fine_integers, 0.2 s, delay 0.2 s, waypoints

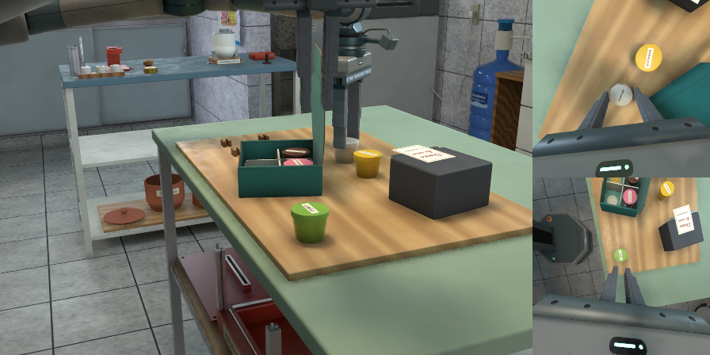R 615 -214 226, 4 19 -98, 99 -16 0, 16. L 791 168 61, 0 0 -100, -66 -75 0, 59. Base. Camera 403 -947 377, 18 93 -32, 98 -20 -2
61537,-21450,22568,-22919,-19530,-2271,1571,79062,16803,6136,-29396,11070,29,5893,0,0,0

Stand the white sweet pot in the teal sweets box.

61550,-21367,22578,-22882,-19591,-2241,1571,79097,16825,6130,-29384,11103,36,5293,-28,-56,-1
